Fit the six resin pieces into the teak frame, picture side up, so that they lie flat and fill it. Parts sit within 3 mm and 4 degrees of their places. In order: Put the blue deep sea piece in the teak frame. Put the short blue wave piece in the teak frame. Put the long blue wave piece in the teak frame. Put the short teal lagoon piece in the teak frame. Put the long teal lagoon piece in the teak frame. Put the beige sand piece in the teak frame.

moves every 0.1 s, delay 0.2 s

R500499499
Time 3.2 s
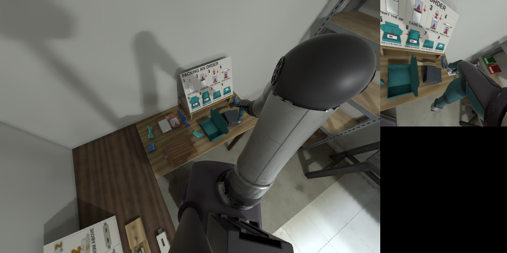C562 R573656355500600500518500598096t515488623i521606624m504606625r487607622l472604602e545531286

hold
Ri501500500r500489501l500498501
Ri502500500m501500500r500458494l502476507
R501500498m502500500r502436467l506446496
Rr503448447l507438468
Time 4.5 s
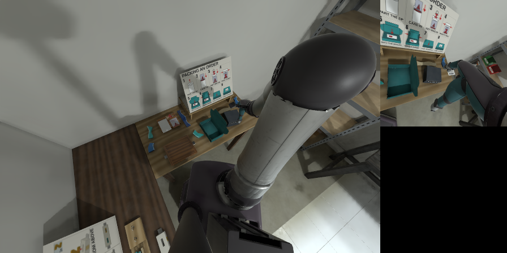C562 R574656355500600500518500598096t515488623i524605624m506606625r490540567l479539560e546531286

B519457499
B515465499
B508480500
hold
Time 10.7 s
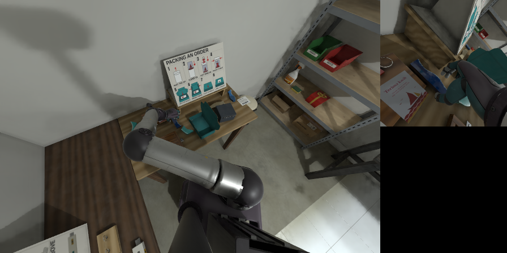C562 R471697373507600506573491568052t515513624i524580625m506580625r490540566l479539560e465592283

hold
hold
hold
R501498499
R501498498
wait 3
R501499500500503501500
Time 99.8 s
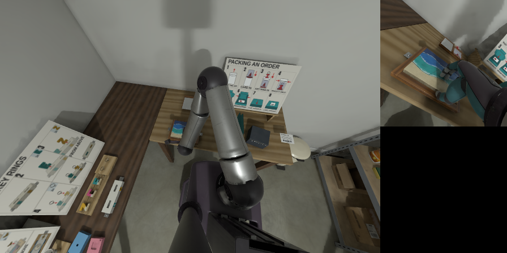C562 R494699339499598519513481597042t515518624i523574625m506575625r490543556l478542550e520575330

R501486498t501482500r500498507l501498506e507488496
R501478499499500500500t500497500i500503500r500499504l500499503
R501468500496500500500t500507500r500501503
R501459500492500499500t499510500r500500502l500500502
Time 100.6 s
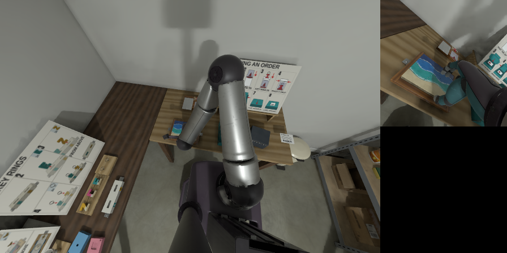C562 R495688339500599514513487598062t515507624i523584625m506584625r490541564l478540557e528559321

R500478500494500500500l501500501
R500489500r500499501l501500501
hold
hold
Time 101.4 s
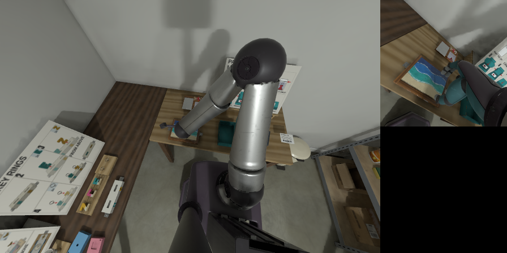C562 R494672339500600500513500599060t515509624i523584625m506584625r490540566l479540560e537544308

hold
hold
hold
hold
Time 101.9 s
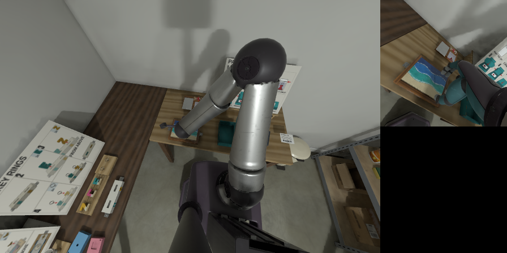C562 R494672339500600500513500599060t515509624i523584625m506584625r490540566l479540560e537544308

done
